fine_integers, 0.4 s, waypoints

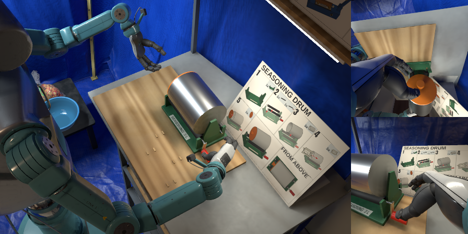R 592 -266 105, 17 69 -70, 97 0 24, 78, tips 15 0 124, 21 94 125, 4 93 125. L 590 125 190, 52 -83 -21, 36 -1 93, 52, tips 13 -13 124, 21 -80 126, 4 -81 125. Base. Camera 101 -798 1234, 31 51 -80, 86 -50 1
59218,-26569,10525,-17462,-19263,-9666,7831,1525,6,12402,2103,9367,12503,389,9307,12503,58979,12539,18992,16256,7509,1814,5197,1294,-1337,12398,2137,-8009,12555,425,-8058,12545,0,0,0

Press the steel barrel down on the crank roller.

59724,-25920,5105,-17764,-19474,-9371,7864,1508,7,12405,2123,9383,12506,393,9325,12504,58973,12543,18988,16249,7506,1810,5175,1313,-1310,12418,2158,-8039,12577,394,-8131,12498,-13,-10,0
